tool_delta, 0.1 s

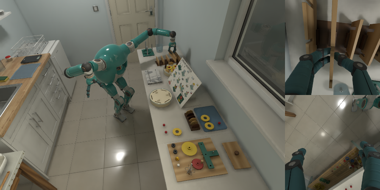R -460 864 1016, 0 100 0, 60 0 80, 126, tips 0 -75 146, 12 74 147, -12 74 147. L 290 1009 1824, 0 100 1, -97 1 -26, 1, tips 0 9 145, 12 -9 146, -12 -9 146. Base. Camera 1110, -5 68 73, 100 7 0

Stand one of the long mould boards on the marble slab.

R500500500 L512525452500500474499t500470480i500524486m500524487 B500500500
